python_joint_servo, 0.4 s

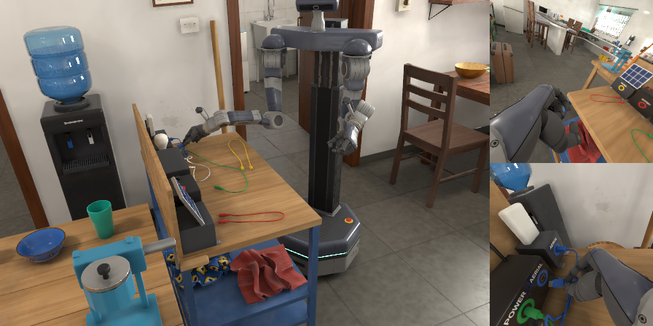R joints -20 24 41 84 -62 -69 126, 529 -452 53, 67 -38 -64, -56 -83 -9, 0, tips 14 37 124, 18 52 125, 7 45 63, -10 43 56, -22 42 51. L joints 42 -6 -8 127 35 -68 33, 450 270 151, 58 -58 -57, -71 -70 0, 12, tips 17 -28 107, 18 -67 107, 6 -43 74, -10 -40 66, -22 -40 59. Torso joints 564. Base. Camera 1712 815 815, -70 -54 -46, -58 81 -6
right.servo_j([-0.347, 0.422, 0.712, 1.460, -1.079, -1.208, 2.198])
right.gripper.move(0.000)
right.move_thumb(0.014, 0.037, 0.124)
right.move_index(0.018, 0.052, 0.125)
right.move_middle(0.007, 0.045, 0.063)
right.move_ring(-0.010, 0.043, 0.056)
right.move_little(-0.022, 0.042, 0.051)
left.servo_j([0.738, -0.113, -0.146, 2.217, 0.602, -1.185, 0.579])
left.gripper.move(0.012)
left.move_thumb(0.017, -0.028, 0.107)
left.move_index(0.018, -0.067, 0.107)
left.move_middle(0.006, -0.043, 0.074)
left.move_ring(-0.010, -0.040, 0.066)
left.move_little(-0.022, -0.040, 0.059)
torso.move(0.564)
base.move(0.000, 0.000, 0.000)

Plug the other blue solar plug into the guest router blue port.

right.servo_j([-0.347, 0.420, 0.714, 1.463, -1.073, -1.204, 2.204])
right.move_thumb(0.016, 0.046, 0.121)
right.move_index(0.018, 0.044, 0.122)
left.gripper.move(0.013)
left.move_index(0.017, -0.067, 0.107)
left.move_little(-0.021, -0.040, 0.058)
